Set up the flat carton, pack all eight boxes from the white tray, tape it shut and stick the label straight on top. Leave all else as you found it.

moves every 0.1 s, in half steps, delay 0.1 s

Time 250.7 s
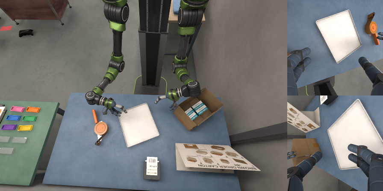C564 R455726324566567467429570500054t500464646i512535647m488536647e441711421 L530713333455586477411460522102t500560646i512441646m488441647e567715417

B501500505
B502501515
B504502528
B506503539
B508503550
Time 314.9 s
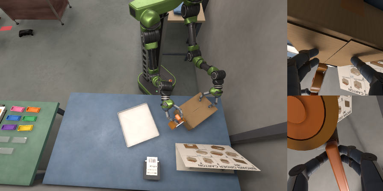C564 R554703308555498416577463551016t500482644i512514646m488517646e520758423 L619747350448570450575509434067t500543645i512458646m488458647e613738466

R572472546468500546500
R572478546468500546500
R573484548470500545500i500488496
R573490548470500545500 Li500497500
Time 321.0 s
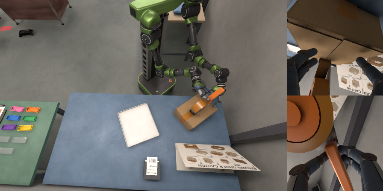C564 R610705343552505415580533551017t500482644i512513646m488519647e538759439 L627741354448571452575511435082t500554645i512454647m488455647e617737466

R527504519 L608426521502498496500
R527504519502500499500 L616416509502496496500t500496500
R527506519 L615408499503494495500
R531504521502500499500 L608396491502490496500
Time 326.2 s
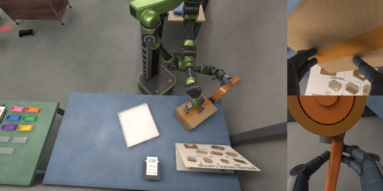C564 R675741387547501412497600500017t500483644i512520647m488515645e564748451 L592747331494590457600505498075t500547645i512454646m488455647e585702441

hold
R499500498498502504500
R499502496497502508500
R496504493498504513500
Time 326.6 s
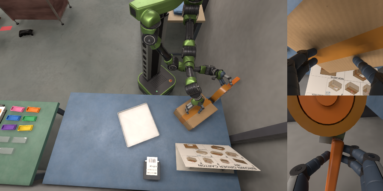C564 R675742387546502411495600499017t500483644i512520647m488515645e564748451 L592747331495590457600505498075t500547645i512454646m488455647e585702441

R495506491496506517500 Li500501501
R492508488494508521500
R492512488493506522500
R490514488493504519500
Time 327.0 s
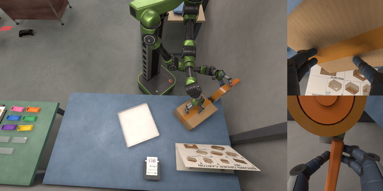C564 R674744385543504410485599498017t500483644i512520647m488515645e563748450 L592747331494590457600505498075t500547646i512454647m488455647e585702441

R488516489495504512500
R487514490m500485494
R485514489501502502500
R487512490m500487495
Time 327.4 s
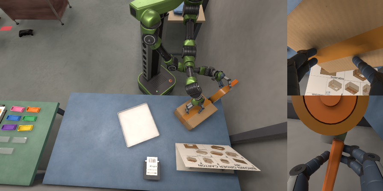C564 R673746385542505409481598497017t500482645i512520647m488513645e562749450 L592747331494590457600505498075t500546646i512454647m488455647e585702441

R489510491502502499500
hold
Li500502500
hold
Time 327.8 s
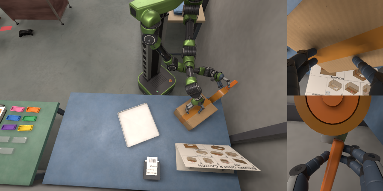C564 R672748384541506409483599499018t500482645i512521647m488513645e562748450 L592747331494590457600505498075t500546646i512454647m488455647e585702441

R493498495t500520491i500475490m500489496
Lt500501500
Li500503500
R491490492500500500500
R488482489503500497500
R483466486506500492500 Li500502501
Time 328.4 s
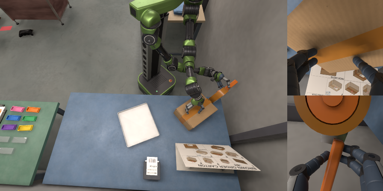C564 R672747384542507409485599500018t500482645i512521647m488513645e562749450 L592747331494590457600505498075t500547645i512454646m488455647e585702441

R476454481510502487500i500477491
R469442479514502480500
R462436474517502477500
R460434471520500475500 Lt500500501
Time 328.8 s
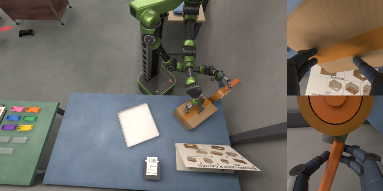C564 R668738381542510410497599510018t500482645i512522647m488513645e559751450 L592747331494590457600506498075t500547645i512455647m488455647e585702441

R457436471519500473500
R454442468519500473500 Lt500499501
R453446467518500474500m500490497
R452450465518500474500
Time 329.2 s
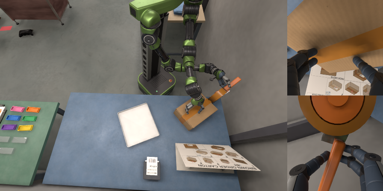C564 R661728376545515412515596524019t500482645i512523647m488513645e556752449 L592747331494590457600505498075t500547646i512455647m488455647e585702441

R450454467518500474500
R451460468516502476500 Lt500499500
R457466471514502480500
R466476476510502487500
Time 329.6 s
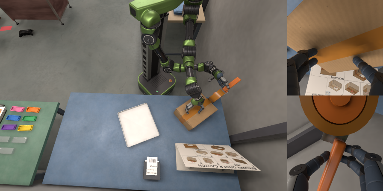C564 R654722371548517414531588535019t500482644i512523648m488513645e554754447 L592747331494590457600505498075t500547645i512454647m488455647e585702441

R474484482506500492500
Li500502500
R489496494498500501500
hold
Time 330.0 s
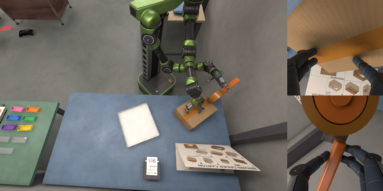C564 R652720369549518415536585539019t500482644i512524648m488513646e553754447 L592747331494590457600505498075t500547645i512454647m488455647e585702441

hold
hold
R501500502
R508500506495502504500i500473490m500491497
R519500513496502498500
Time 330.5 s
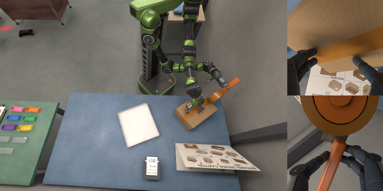C564 R652720370549518415537585539019t500482644i512523648m488514646e553754447 L592747331494590457600505498075t500547645i512454646m488455647e585702441

R530498522496502495500i500472488 Lt500499501i500503501
R542498530496500493500i500470487m500490496
R548498535496500490500
R548500535498500489500
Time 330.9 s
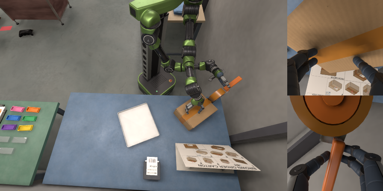C564 R658720374549514414542583537018t500483644i512522647m488514646e558751448 L592747331494590457600505498075t500547646i512455647m488455647e585702441

R543498529498502489500 L500516503
R534498524 L500506503
R522498516499500496500 L501490504
R512498508499496496500 L505466506t500498500i500502500
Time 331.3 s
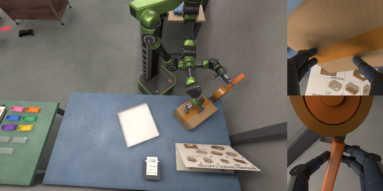C564 R665720378549511413547580537018t500483644i512522647m488514646e563748449 L592747331494590458600506498074t500547646i512455647m488455647e585702441

R507500502500492494500 L515438511500498503500i500501500
R506504495501484489500 L533414519495494504500t500500499i500499500
R508510488501476486500 L552404529494488505500i500498500
R509516477501466483500 L574402540490484506500t500501500
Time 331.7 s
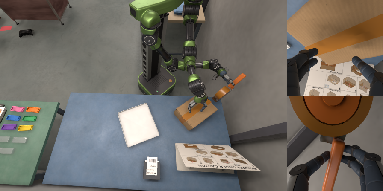C564 R667721377556508418549577541018t500483644i512522647m488514646e561749449 L597735334494590456600508501073t500546645i512456647m488455647e588704442

R509518468501460480500 L590402549485482507500t500501500
R503518463501458480500 L598406561481480506500
R500514463501460483500 L600408570477480504500
R495510467502466490500 L599412581472480501500
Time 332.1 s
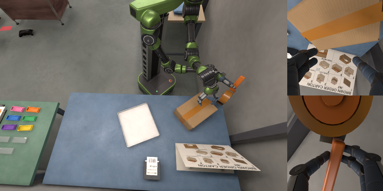C564 R669724371575502434546570554018t500483644i512521647m488514646e554753445 L613718343496584446599512511074t500546645i512455647m488455647e596713446

R496504471503474495500 L595416589467480499500
R497498479506484498500 L590424599462478496500
R500494484506492500500 L589428606458478491500
R502492493508502503500 L585438614457476487500
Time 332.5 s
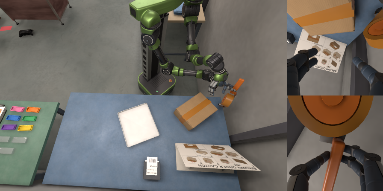C564 R669725367583502444541567562018t500483644i512521647m488514646e551754442 L629704358505570429597514520074t500546645i512455647m488455647e602725453

R502492499508510506500 L583444621456474483500
R500492506509518508500 L581452625459472480500
R498494513509522508500 L583458627460470479500
R496494517508524506500 L583462627462468477500
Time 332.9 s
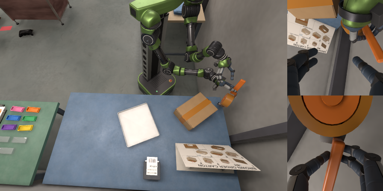C564 R669724367577508437544565562018t500483644i512521647m488514646e555752443 L644695379524549416594510533074t500547645i512455647m488455647e606739465

R492494518507524505500 L583466627465468478500
R489492520507524505500 L583468627466468476500
R486492520505524503500 L583468627469468476500
R484492522505524503500 L581468628471468475500
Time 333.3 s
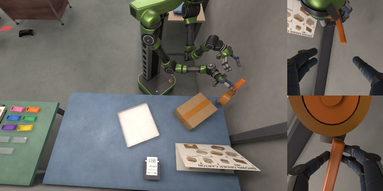C564 R667724370567513427551563559018t500483644i512521647m488514646e558750445 L659689401545527415588506548074t500547645i512455647m488455647e608749478

R483492520504524502500t500518492i500472487 L577468626472468477500
R484492519504522502500 L569472617476470478500
R486494517503518503500 L559476602479474481500
R488494513503514503500 L544480578484480485500
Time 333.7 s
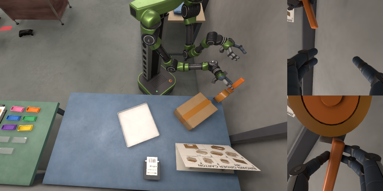C564 R664723373557516420558562553018t500483644i512521647m488514646e562748447 L672683422562507422579503562074t500547645i512455647m488455647e610755490

R491494508501510502500 L530486553491486489500
L514492528495492494500
L505496512
R497498503
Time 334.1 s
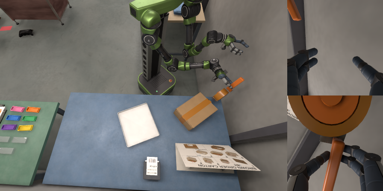C564 R663723373553517417560562551018t500483644i512521647m488514646e563748447 L677682429566501425575502566074t500547645i512455647m488455647e610757494

hold
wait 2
R496496501 L496498501
R493496501 L493498498
hold
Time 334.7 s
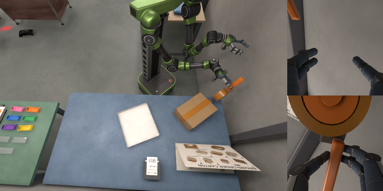C564 R663723374553517417560562551018t500483644i512521647m488514646e563748448 L677682429567501425575503567074t500547645i512455647m488455647e610757494

hold
Ri500472487m500490497
hold
hold
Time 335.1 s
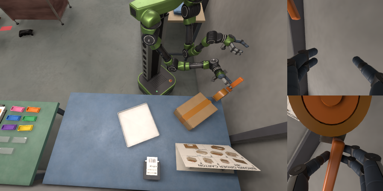C564 R663723374553517417560562551018t500483644i512521647m488514646e562748448 L676682428567501425575503567074t500547645i512455647m488455647e610757494

R497494500
R497488500 L496492501
R497480500e503484497 L496482501e502484499
R497470503e502472499 L496472501e500472500
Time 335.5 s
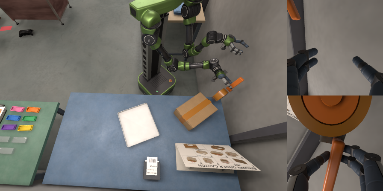C564 R663722373553517417560562551018t500483644i512521647m488514646e563748447 L676681428567501425575503567074t500547645i512455647m488455647e610757494

R497460503e502458499 L497460503e500460503
R497452503e502452499 L497452503e500454500
R497442503e504448499 L498442501e503446495
R498432501e506444498 L497434500e505442488
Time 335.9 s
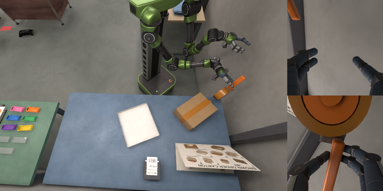C564 R663716374553517417560562551018t500483644i512521647m488514646e563740448 L676674428567501425575503567074t500547645i512455647m488455647e610749494

R497436500e504444499 L497438500e503444492
R496438501e504444499 L496440501e503444495
R496444501e502446499 L497446503e500446500
R497444503e502446499 L497444503e500448500
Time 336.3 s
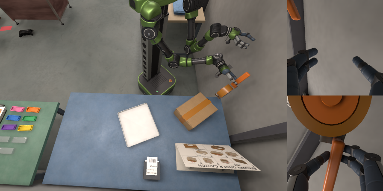C564 R663705373553517417560561551018t500483644i512521647m488514646e563731447 L676664428567501425575503567074t500547645i512455647m488455647e610739492

R497448503e502446499 L497448503e500448503
R497446503e502446499 L497448503e500448500
R497444503e503446497 L496446501e502448499
R497444500e503446497 L496446501e502448499
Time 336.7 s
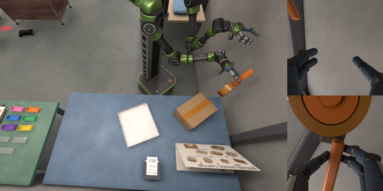C564 R663696374553517417560562551018t500483644i512521647m488514646e563722448 L676655428567501425575503567074t500547645i512455647m488455647e610730493

R497446500e503446497 L496448501e500448500
R497446500e502446499 L498446501e500448500
R497446503e502446499 L498448501e500448500
R497444503e502446499 L498444501e502448499
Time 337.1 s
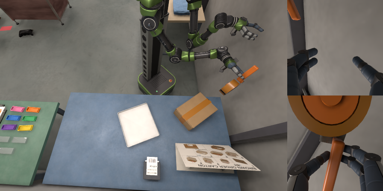C564 R663687373553517417560562551018t500483644i512521647m488514646e563712447 L676646428567501425575503567074t500547645i512455647m488455647e610721492

R497446503e502446499 L496448501e498448501
R496444501e502446499 L496446501e500448500
R496444501e502446499 L496446501e500448500
R496444501e503446497 L496446501e502448499
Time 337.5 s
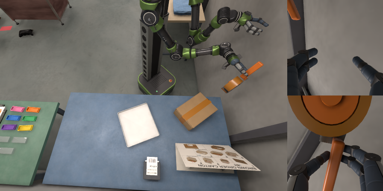C564 R663678374553517417560562551018t500483644i512521647m488514646e563703447 L676637428567501425575503567074t500547645i512455647m488455647e610712493

R497446503t500518493i500471486m500491497e503446497 L496446501e500448500
R498444501e503446497 L497446503e500448500
R497444503e503446497 L497446503e502448499
R496444501e503446497 L497446503e502448499
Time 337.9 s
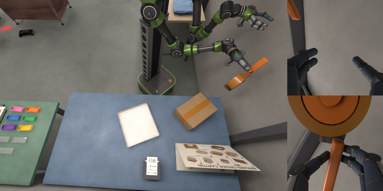C564 R663669374553517417560562551018t500482644i512521646m488514646e563694448 L676628428567501425575503567074t500547645i512455647m488455647e610703493

R496446501e502446499 L496448501e500448500
R496446501e503446497 L496446501e500448500
R497446503e502446499 L496448501e498448501
R497452503e502446499 L496454501e498452507
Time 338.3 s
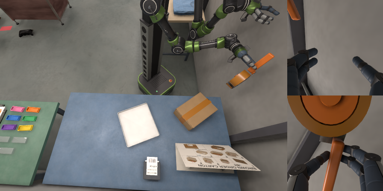C564 R663660373553517417560562551018t500482644i512521646m488514646e563685448 L676619428567501425575503567074t500547645i512455647m488455647e610694493

R497462503e500452500 L497464503e496458511
R496474501e502466499 L497474503e497472508
R496484501
hold
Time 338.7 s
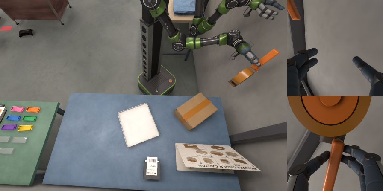C564 R663654374553517417560562551018t500482644i512521646m488514646e562679448 L676613428567501425575503567074t500547645i512455647m488455647e610688494

hold
hold
B499495498
R497494503 B498487493
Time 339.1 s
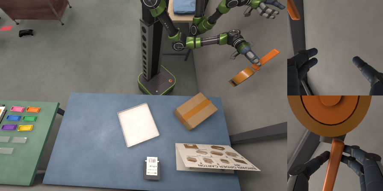C564 R663654373553517417560562551018t500482644i512521646m488514646e562679447 L677613428567501425575503567074t500547645i512455647m488455647e609688494

B496476487
B495466481
B493456476
B492448471
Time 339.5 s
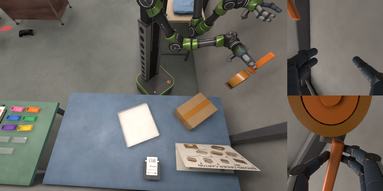C564 R648654363550517415562562549018t500482644i512521646m488514646e547679439 L664613417563501422577503563074t500547645i512455647m488455647e596688483

B490441468
B489436465
B488433463
B488432462
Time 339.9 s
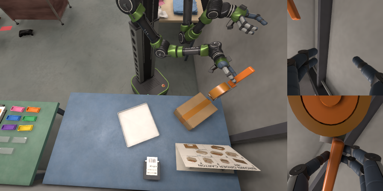C564 R610654340541517411566562543018t500482644i512521646m488514646e516679426 L631613393556501417583503556074t500547645i512455647m488455647e570688465

B488431462
B488432462
B488436464
B489441467
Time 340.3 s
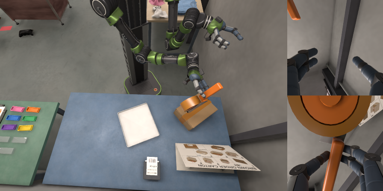C564 R565654319531517407571561535018t500482644i512520646m488514646e482679415 L592613369546501411589502546074t500547645i512455647m488455647e540688448

B491447471
B493455475
B494464480
B496474485
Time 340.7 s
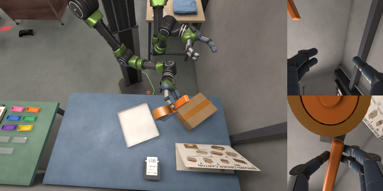C564 R530654308524517404573561529018t500482644i512520646m488514646e458679410 L560612355539501408592502539074t500547645i512455647m488455647e518688438

B498484491
hold
hold
hold
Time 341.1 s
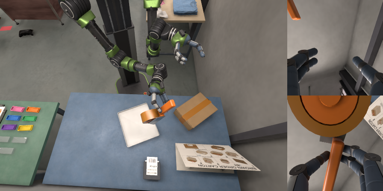C564 R520654305522517404574561528018t500482644i512520646m488514646e453679409 L552612351537501407593502537074t500547645i512455647m488455647e514688436

hold
hold
hold
hold
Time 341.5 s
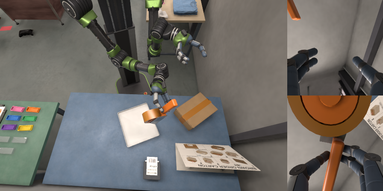C564 R522654305521517404574562528018t500482644i512520646m488514646e453679409 L554613352537501407593503537074t500547645i512455647m488455647e514688436

hold
hold
R488504500500502500500
R470512497500504496500
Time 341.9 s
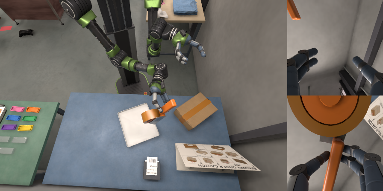C564 R521654305521517404574562528018t500482644i512520646m488514646e453679409 L553613352537501407593503537074t500547645i512455647m488455647e513688436

R440528489500506491500
R416538483501508487500
R390554476501510482500
R375560474501512478500
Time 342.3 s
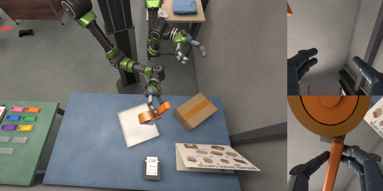C564 R511659302519517403579557525018t500482644i512520646m488514646e446684410 L553613352537501407593503537074t500547645i512455647m488455647e514688436

R364568473502514476500
R363568475504514477500
R363568475504514477500
R362568476502514476500
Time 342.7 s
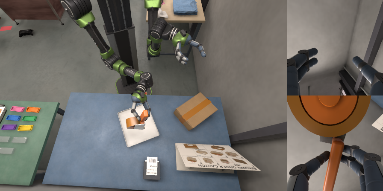C564 R488671297514516402588544520018t500482645i512520646m488514646e433689414 L553613352537501407593502537074t500547645i512455647m488455647e514688436

R361568478502514476500
R360568480502514476500
R362568481504514477500
R363568483503514474500
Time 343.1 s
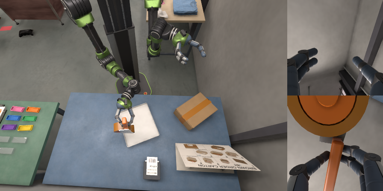C564 R464684292509516402595530513017t500482645i512520646m488514646e423693418 L553612352537501407593502537074t500547645i512455647m488455647e514688436

R363566483503514474500
R362566485503514474500
R361566487502514476500
R362566490502514476500
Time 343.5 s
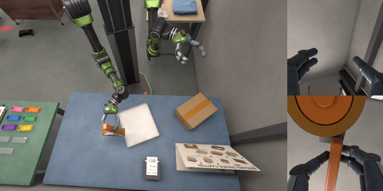C564 R440696289504517401599514506017t500482645i512519645m488514646e415695422 L553612351537501407593502537074t500547645i512455647m488455647e514688436

R361566491503516474500
R360566493503516474500
R361564494503516474500t500519492i500475488m500492498
R361564496501514473500
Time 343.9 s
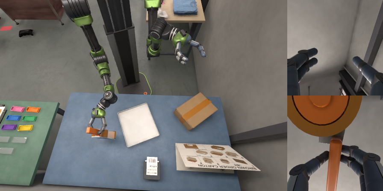C564 R416708286498518402600499497017t500482645i512518645m488514646e411696424 L553612351537501407593502537074t500547645i512455647m488455647e514688436

R361564499501514473500
R360564500501516473500
R360564500501516473500i500477489m500490497
R362562501501516473500
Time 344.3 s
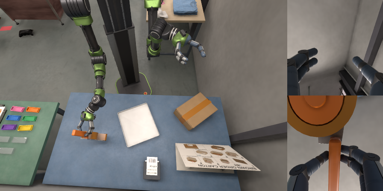C564 R391720285492519402598482489016t500482645i512517645m488515647e407695423 L553612351537501407593502537074t500547645i512455647m488455647e514688436

R366562503501514473500
R374560505500514475500
R395558508500512479500
R421554507500512484500
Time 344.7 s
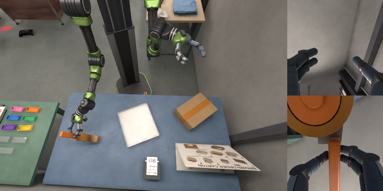C564 R368732285488521403593467481016t500482645i512516645m488515647e403694419 L553612351537501407593502537074t500547645i512455647m488455647e514688436

R453548506504512489500
R477540508508514490500
R494530510513520493500
R504520514520528493500
